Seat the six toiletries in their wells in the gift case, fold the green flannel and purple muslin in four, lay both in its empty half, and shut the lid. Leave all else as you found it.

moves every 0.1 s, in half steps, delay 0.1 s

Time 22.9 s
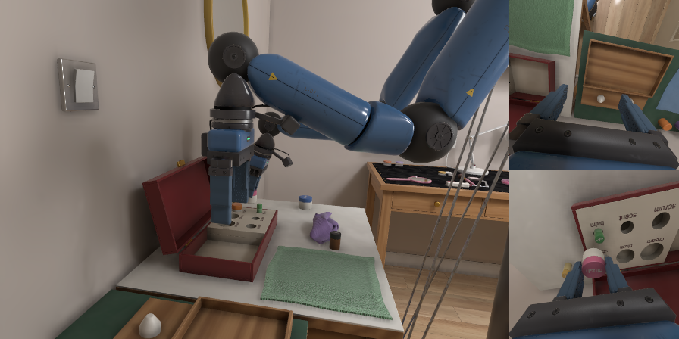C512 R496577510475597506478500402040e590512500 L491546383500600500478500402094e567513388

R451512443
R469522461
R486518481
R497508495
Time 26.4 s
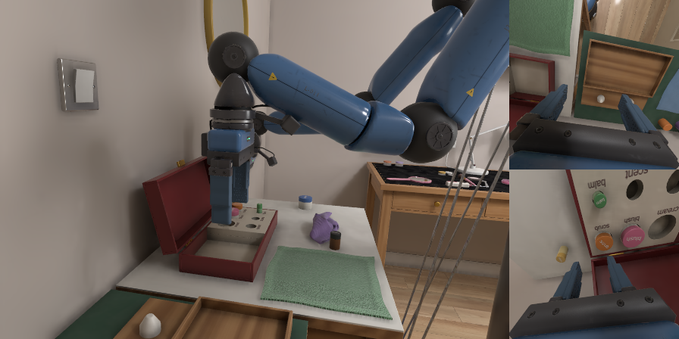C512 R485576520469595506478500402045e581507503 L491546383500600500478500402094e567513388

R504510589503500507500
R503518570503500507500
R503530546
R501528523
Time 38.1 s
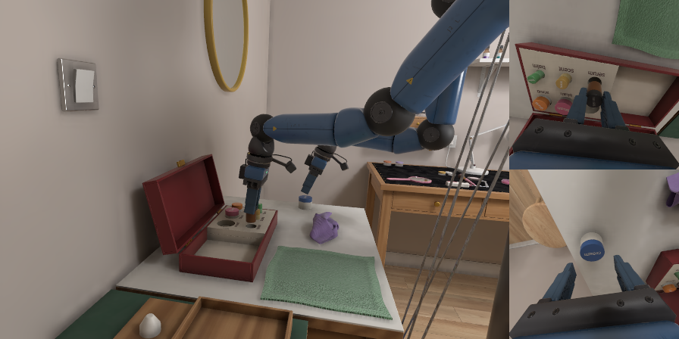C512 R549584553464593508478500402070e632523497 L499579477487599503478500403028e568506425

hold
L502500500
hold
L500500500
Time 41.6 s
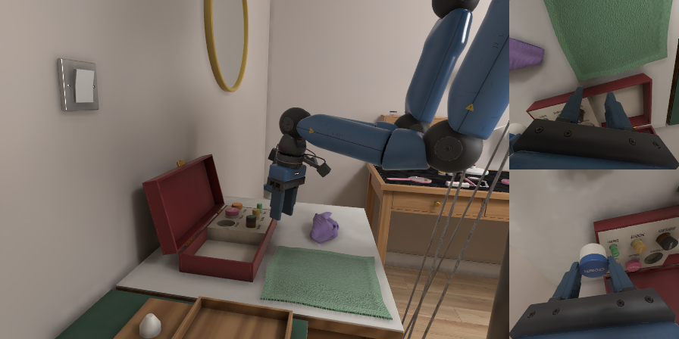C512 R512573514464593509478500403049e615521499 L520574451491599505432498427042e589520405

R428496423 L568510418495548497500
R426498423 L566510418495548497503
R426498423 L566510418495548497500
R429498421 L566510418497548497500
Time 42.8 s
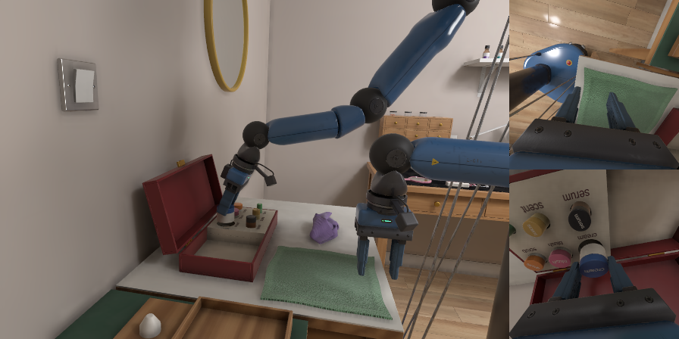C512 R481580480463593508478500402049e578504488 L562584400500600501402500520049e639518386

L504528493
L500508498
L500500500
hold
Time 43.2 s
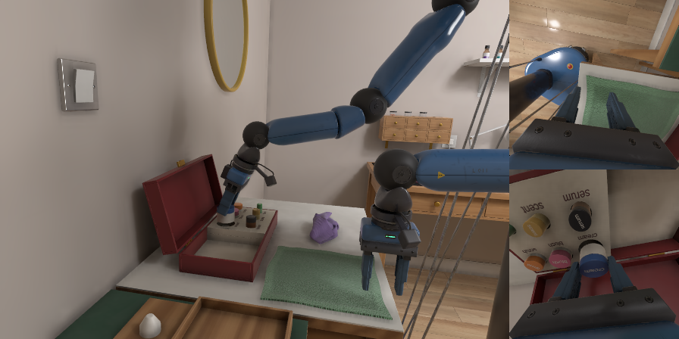C512 R481580481464593508478500402049e578504488 L563589399500600500403500524049e641517387

hold
hold
hold
L500498502
hold
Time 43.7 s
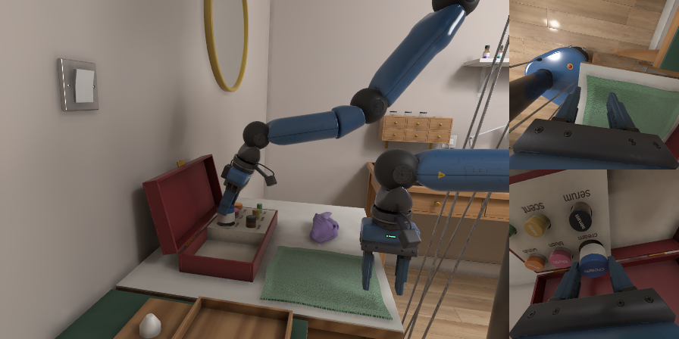C512 R481580481463593508478500402049e578504488 L563589399500600500403500524049e641517386

hold
hold
R499506504
R501512506
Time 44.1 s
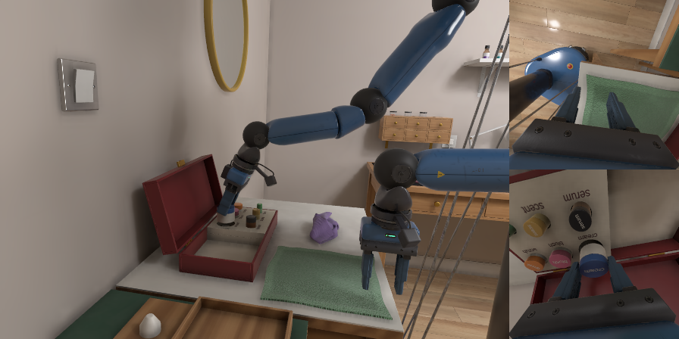C512 R481580481463593508478500402049e578504488 L563589399500600500403500524049e641517386

R501512504
R500510500
R500510500
R502514498
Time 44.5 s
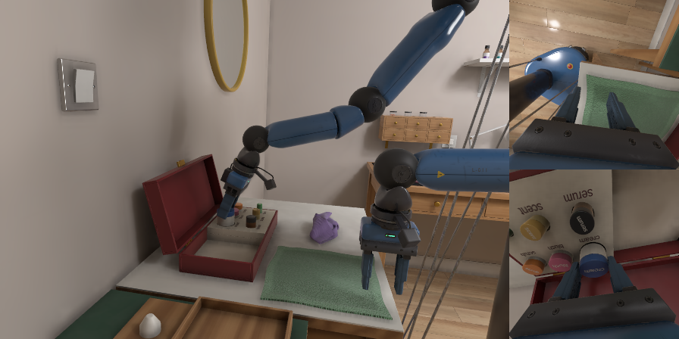C512 R481583481463593508478500402049e577504488 L563589399500600500403500524049e641517386

R502522500
R498526502
R496516501
L500500500
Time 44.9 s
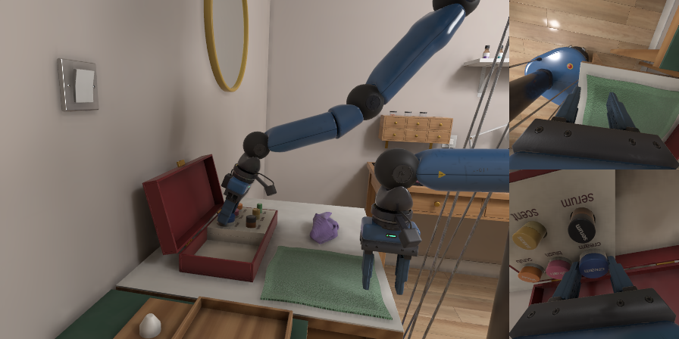C512 R481587481463593508478500402049e575502488 L563589399500600500403500524049e641517386

hold
hold
R502502500500500498510 L500500500
R502502500500500498507
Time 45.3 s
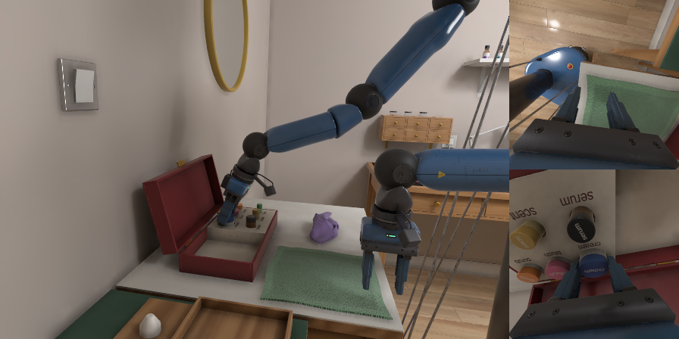C512 R480587481463593508478500402049e575502488 L563589399500600500403500524049e641517386

hold
hold
hold
hold
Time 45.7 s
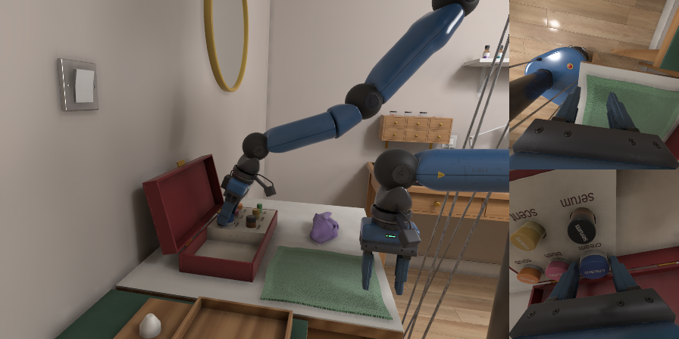C512 R481588481464593508478500402056e575501488 L563589399500600500403500524049e641517386

hold
R500498500
R500494500
R500468500
R507438497500496500500
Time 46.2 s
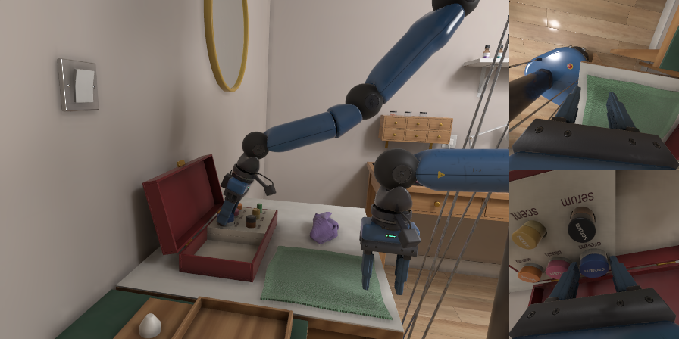C512 R481586481464593508478500402056e575502488 L563589399500600500403500524049e641517386

R531430488502484498500
R560440478504472493500
R582468470506462491500
R595494467506456489497
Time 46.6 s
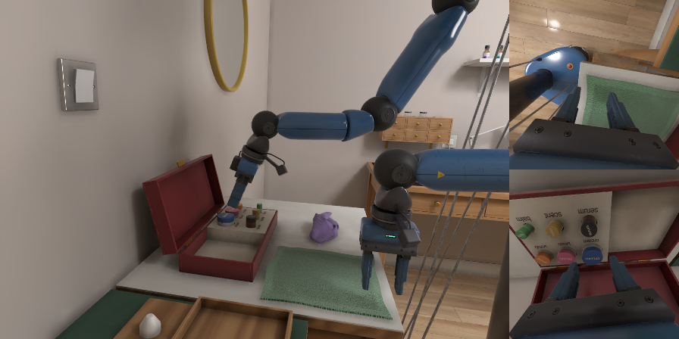C512 R489572478466594505493503400056e586510489 L563589399500600500403500524049e641517386

R601508466507454487500
R600510464507452487500
R599512466506452489500
R601512466506452489500
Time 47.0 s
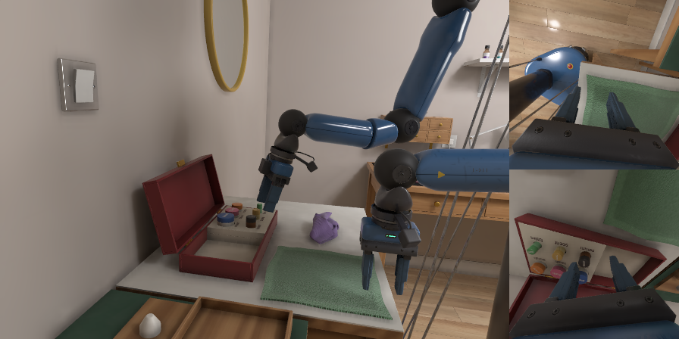C512 R511574470473596499528507404054e603518490 L563589399500600500403500524049e641517386

R601510466507454487500
R601510466507454487500
R601510466507452487500
R601510466507452487500
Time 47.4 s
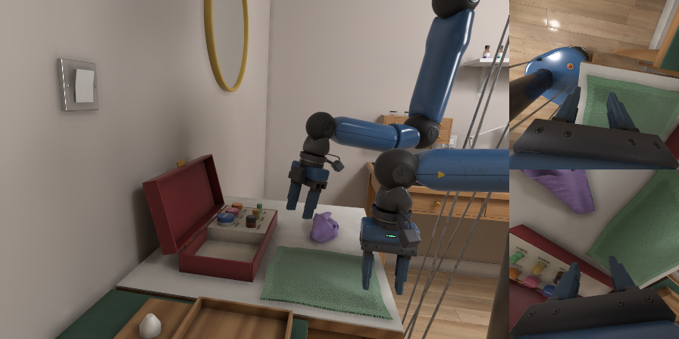C512 R534576463482598496561508421053e618522492 L563589399500600500403500524049e641517386

R599510466506454489497
R599510468506454489500
R598510470507454487500
R598512470505454487500
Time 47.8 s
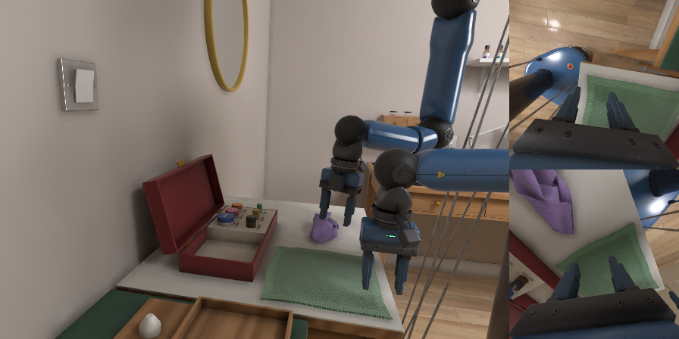C512 R556578456492600497585506448053e630523495 L563589399500600500403500524049e641517386

R587522474504460489500
R570534478504468493500
R544544485503478495500
R522546492501490496500
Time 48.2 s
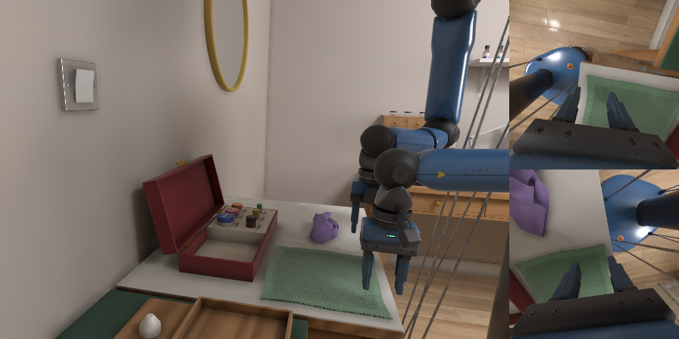C512 R573584451499600500597501474050e637523500 L563589399500600500403500524049e641517386

R507528497
hold
R500500500500500500500
hold
R500502498 L502502498
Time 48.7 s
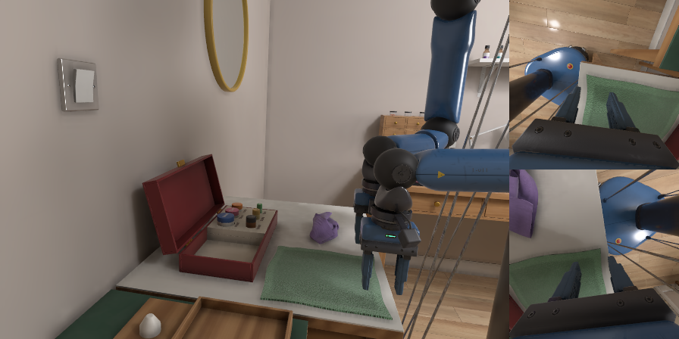C512 R575589450500600500597500477050e637523500 L563589399500600500403500524049e641517386

R501520494 L507520495
R502538490 L509538494
R502540490 L509540494
R501536494 L505534495
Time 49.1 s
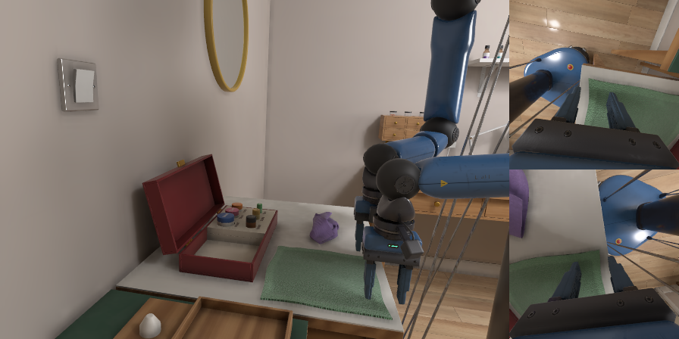C512 R575594449500600500597500477050e636523499 L564595398500600500403500524049e641517387

R500532498 L502530498
R500526500 L500526500
R500514500 L500516500
hold
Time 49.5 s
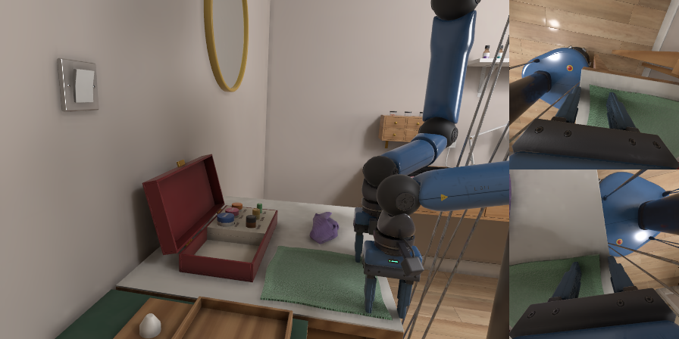C512 R575600448500600500597500476050e635523498 L565601397500600500403500524048e640517387

hold
R500506500500500498460 L500504500498500498460
R500506500500500498460 L500504500498500498460
R502504500498500498460 L500504500500500498460
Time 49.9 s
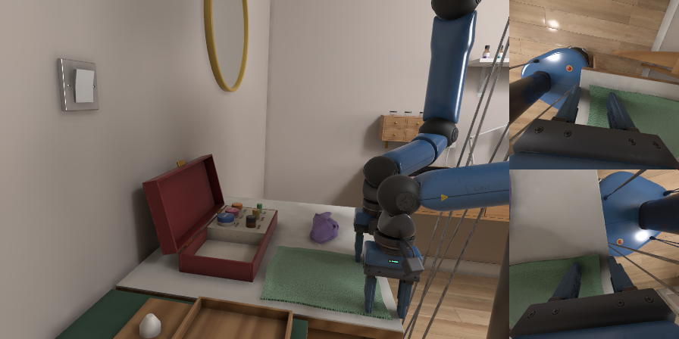C512 R575601448500600501597501476050e634523498 L565601397499600500403500524049e640517387

R502504500498500498460 L502504500500500498460
R504506501500500498490 L504504499500500498490
R503506503500500498491 L504504499500500498492
R505506503500500498495 L502504498498500498495
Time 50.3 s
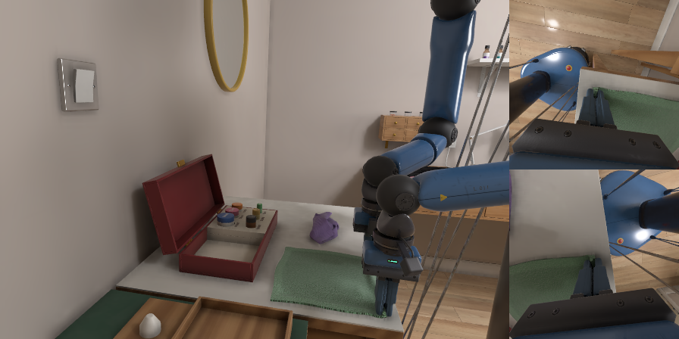C512 R575600448499600500597501476007e634523498 L565601398499600500403499524005e640517387

L502504498
R502506502500500498490
R502506502500500498495
R502506502 L500504500500500498500
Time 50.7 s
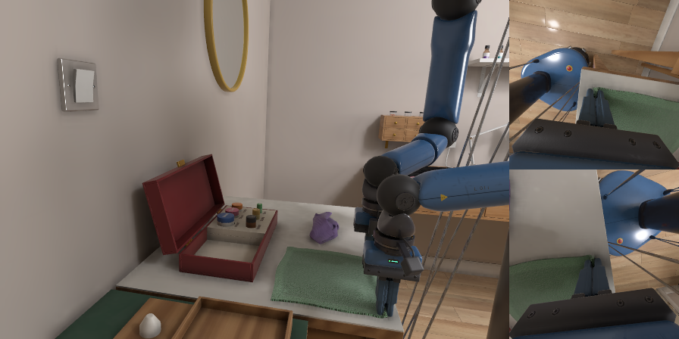C512 R575600448500600500597500476005e635523498 L565601398500600500403500524004e640517387

hold
R502506502500500498495
hold
hold
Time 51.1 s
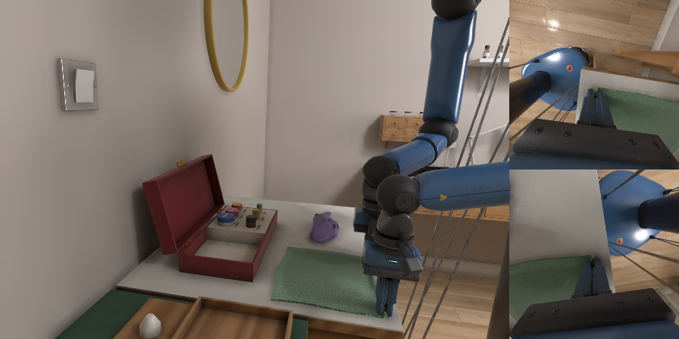C512 R575600448500600500597500476005e634523498 L565601398500600500403500524004e640517387

hold
hold
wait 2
R491476506 L489474502
R476446509500500500490 L474444505
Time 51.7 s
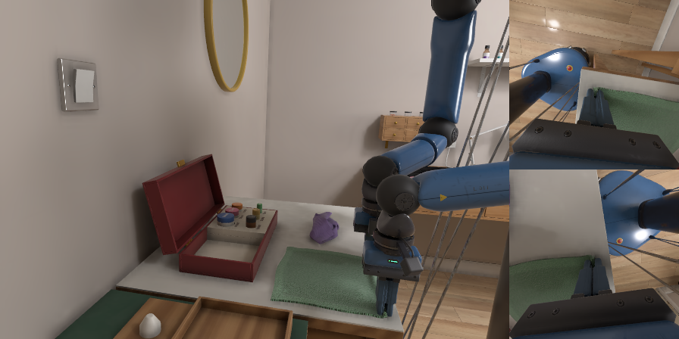C512 R575600448500600500597500476006e634523498 L565601398500600500403500524004e640517387

R459432512 L455432511
R446434515 L442434514
R431448518 L427448517
R419464517 L418464519
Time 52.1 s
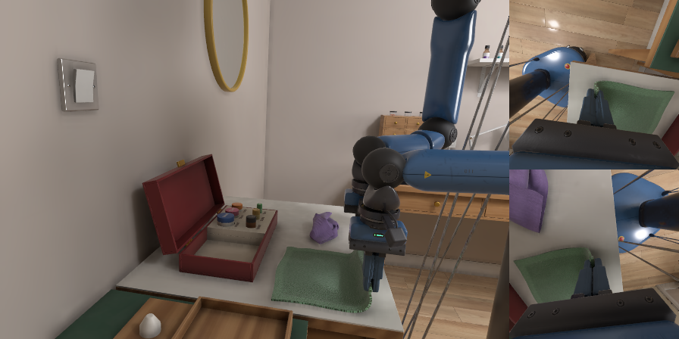C512 R567587450500600499597500476006e632523496 L556587400500600500403500524004e634519387

R412484520 L411484522
R411500522 L410500522
R416520521502500500500 L414518521
R424534519 L423534518
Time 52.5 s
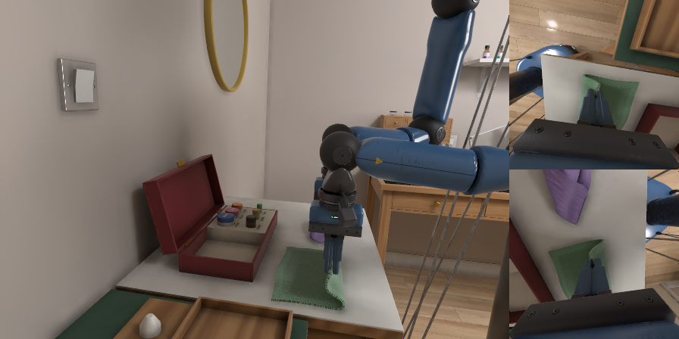C512 R548583455500600499597499476005e620522490 L537583404501600500403501524004e615523390

R444544515 L440544514
R463550511 L459550510
R476550505 L474550507
R485544503500500502535 L483544505500500502536
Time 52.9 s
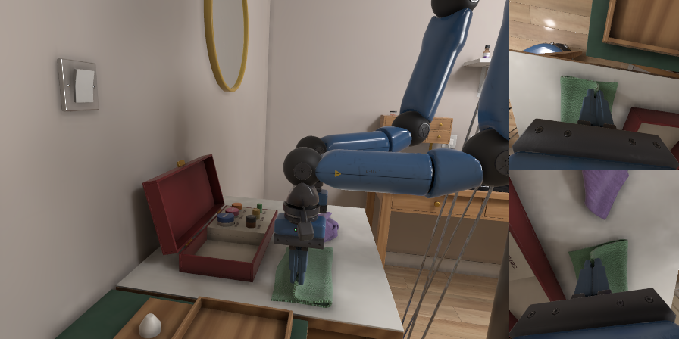C512 R535592458501600500597499476005e608519487 L523592408501600500403501524004e600523393

R491526502 L491526502
hold
hold
hold
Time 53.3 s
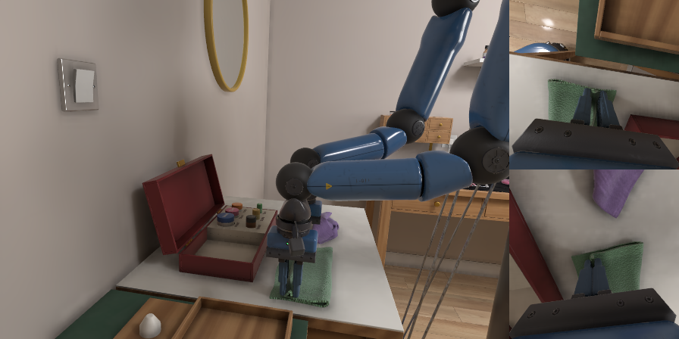C512 R532598459500600500597500476010e604518486 L520598408500600500403500524023e597522394

hold
hold
hold
hold
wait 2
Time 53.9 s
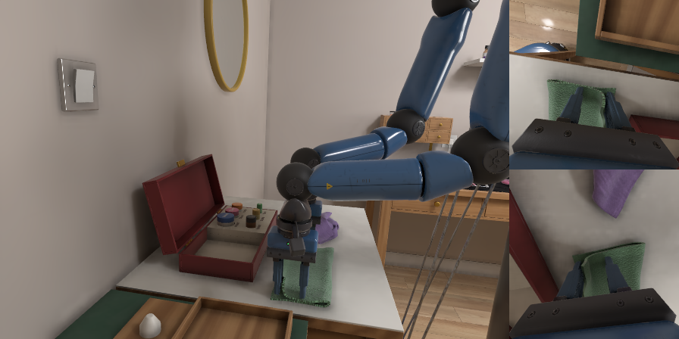C512 R533598458500600500597500476040e605518486 L520598408500600500403500524040e597522394

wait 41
R505468507500506500500 L502470509500494500500
R511438517500514500512 L506442520500482500500
R523434538500532500500 L514446540500464500500
R535442558500550498523 L522466560500448500503
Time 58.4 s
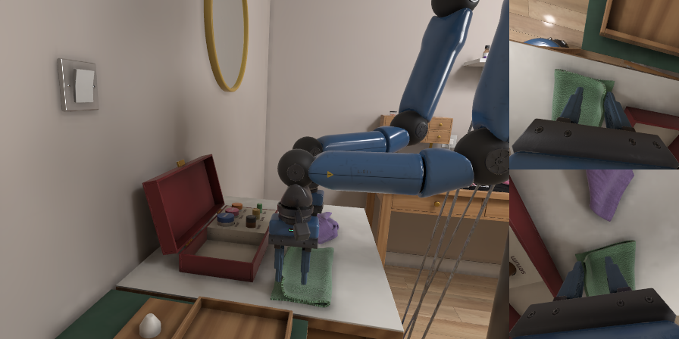C512 R534590461500600500595500468040e608519487 L521591411500600500401500514040e599522394

R540454570500560498500 L526482569500442500500
R542464572500562500534 L526490569500440498504
R542468570500562500500 L523494566500440498500
R542468570500562498540 L523494566500440500504
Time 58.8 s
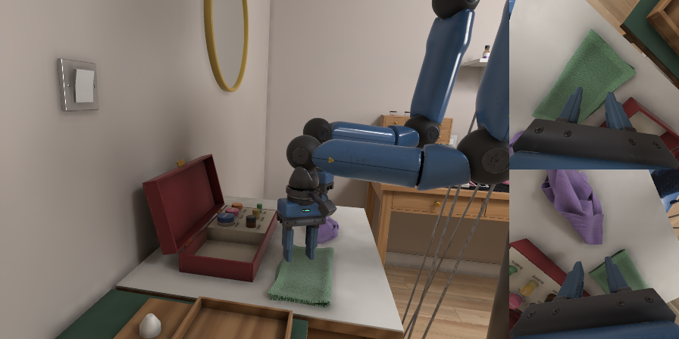C512 R543580476500600499572500430040e619522493 L527587426500600500405500470044e600522395

R540468570502562498540 L525494567502440500500
R539472568502560498540 L524494569502440500500
R533486556500548500533 L524494569500440500500
R526500540500536500500 L524494569500438500500
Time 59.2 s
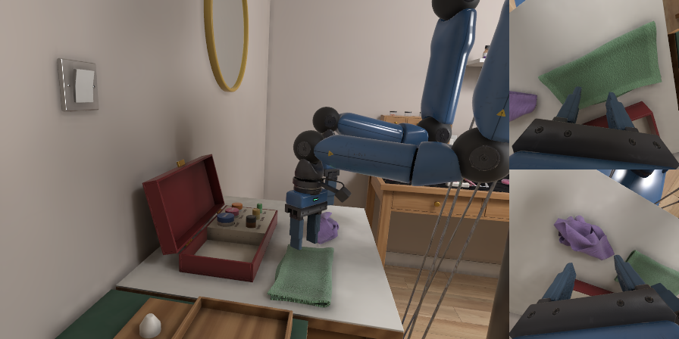C512 R551574491500600500534500406078e630523496 L532586441500600500428500431046e599522397

R514504521502520498500 L525496567502438498500
L523498564502442498503
L517506553500452500500
L512514537500464500500
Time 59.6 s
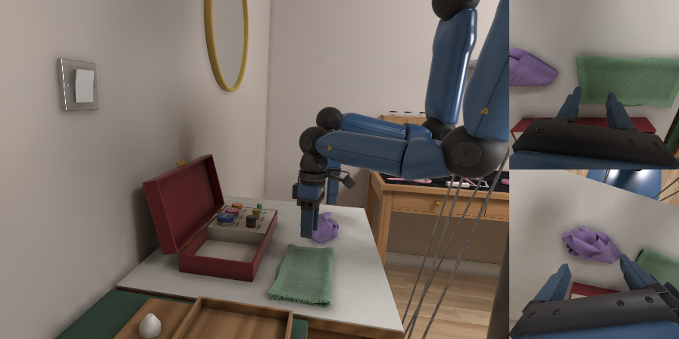C512 R554574495500600500521500402090e633523497 L537585456500600500464500407046e597522402

L508510520502480500500
L503504507
R500498500
hold
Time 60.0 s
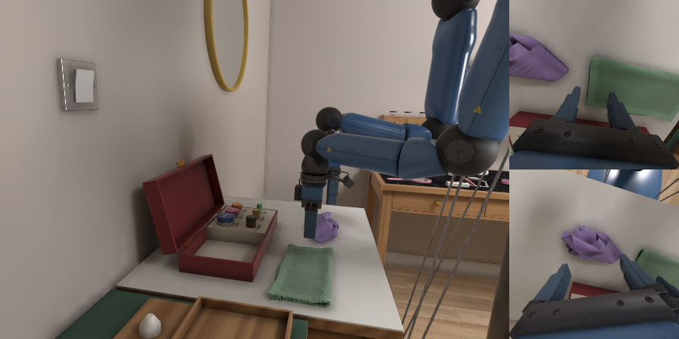C512 R554574495501600500522500402090e633523497 L539587460500600500477500403049e596521404

hold
hold
L500524500500502500500
L502546500
L502546502500502500500
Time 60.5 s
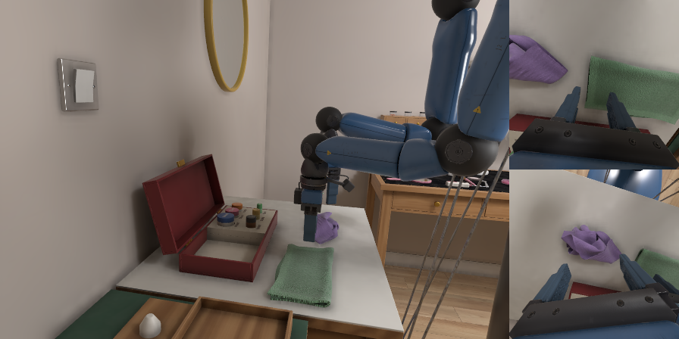C512 R554574495501600500522500402090e633523497 L539591460500600500476500403049e596521404

R500500500 L500538502
L500534502
L500528500
L500516500
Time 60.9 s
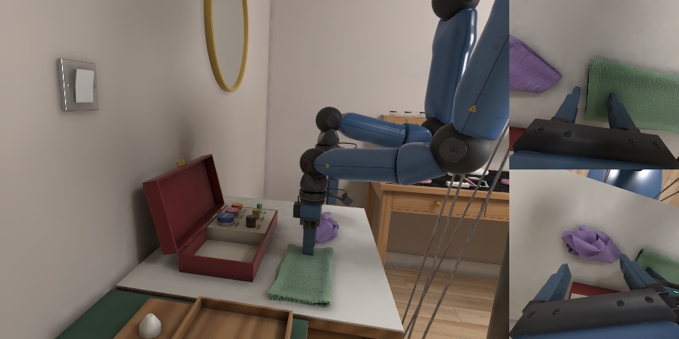C512 R554574495501600500522500402090e633523497 L539600460500600500475500403050e594521406

hold
L500508500500500500460
L500508500500500498460
L500506500502500498460
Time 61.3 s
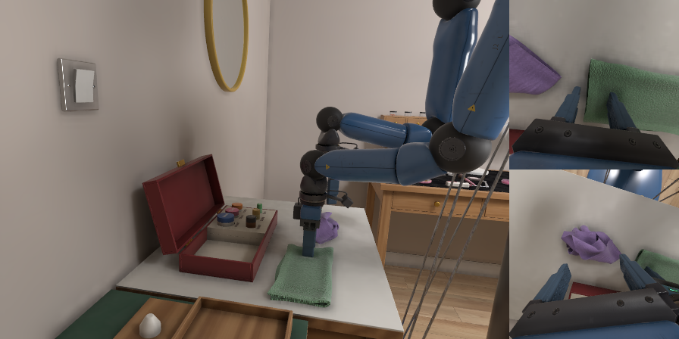C512 R554574495500600500522500402090e633523497 L539600460500600499475499403048e594520406

L502506500502500498460
hold
hold
hold
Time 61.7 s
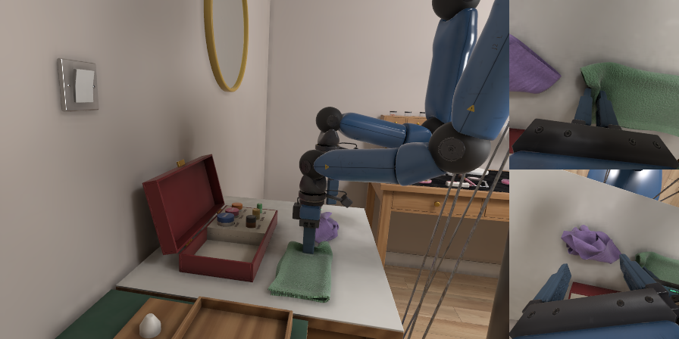C512 R554574495500600500522500402090e633523497 L538600460500600500475500403012e593520406

hold
L502510498
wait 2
L499480485
L494450468
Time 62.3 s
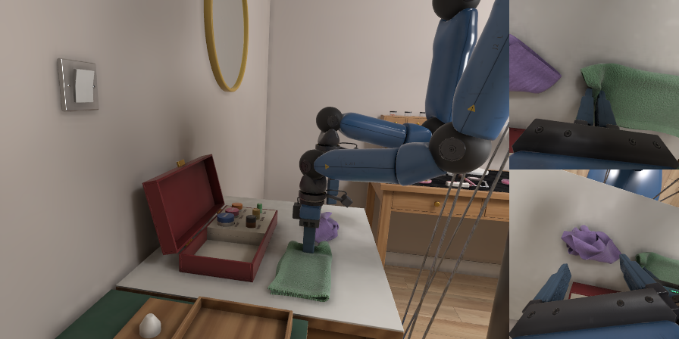C512 R554574495500600500522500402090e633523497 L538599460500600500475500403008e594520406

L488436450
L483434435
L480448420
L480464412
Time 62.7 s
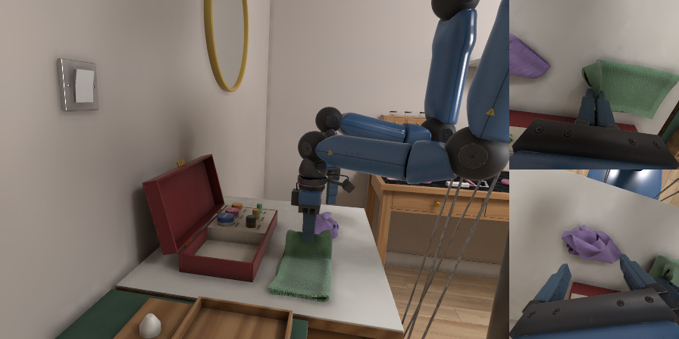C512 R554574495501600500522500402090e633523497 L535586448500600501475501403008e598522400

L477480407
L475496407
L477512407
L478526411
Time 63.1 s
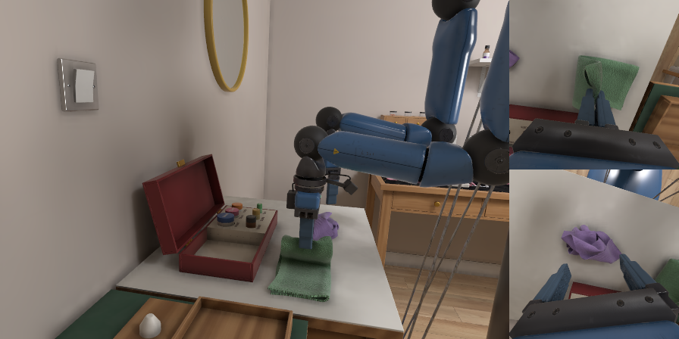C512 R554574495500600500522500402090e633523497 L530583428501600501475501403008e602523395

L482540429
L488550448
L491550463
L493544474500500502528
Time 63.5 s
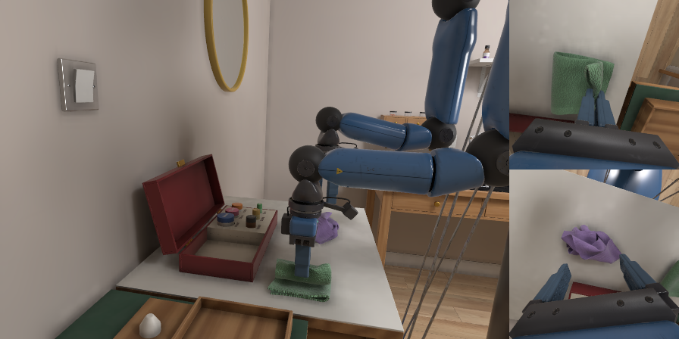C512 R554574495500600500522500402090e633523497 L527592413501600501475501403008e603523393

L497526487
L501508496
hold
hold
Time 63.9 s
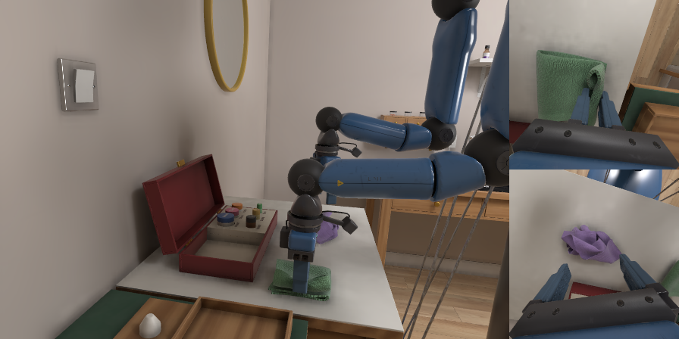C512 R554574495501600500522500402090e633523497 L526597411500600501475501403028e602523393

hold
hold
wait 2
R505506497504482509493 L500468502503506503500
R508512491509464516483 L499436506509514506510
